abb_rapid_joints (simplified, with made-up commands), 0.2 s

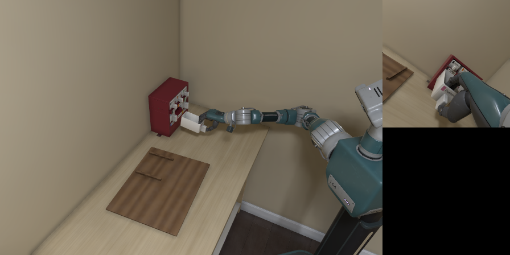R joints -44 55 46 115 16 -47 57, 421 -593 132, 41 -32 -86, 66 -55 52, 27, tips 15 22 124, 23 65 125, 6 64 125, -10 43 55, -22 42 50. Torso joints 706. Base. Camera 777 494 1050, -20 -75 -63, -97 24 2
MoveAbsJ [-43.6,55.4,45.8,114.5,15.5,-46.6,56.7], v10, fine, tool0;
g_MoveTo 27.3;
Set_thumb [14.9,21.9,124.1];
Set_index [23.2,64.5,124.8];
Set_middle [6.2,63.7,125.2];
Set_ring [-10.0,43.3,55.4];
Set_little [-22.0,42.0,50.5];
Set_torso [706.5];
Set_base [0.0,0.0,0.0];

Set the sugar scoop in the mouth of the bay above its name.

MoveAbsJ [-49.3,54.2,55.2,110.3,28.6,-44.6,45.5], v300, fine, tool0;
g_MoveTo 12.8;
Set_thumb [14.9,45.9,118.1];
Set_index [22.3,56.7,122.6];
Set_middle [5.6,50.9,120.0];
Set_ring [-10.3,42.7,55.6];
Set_little [-21.6,42.0,50.4];
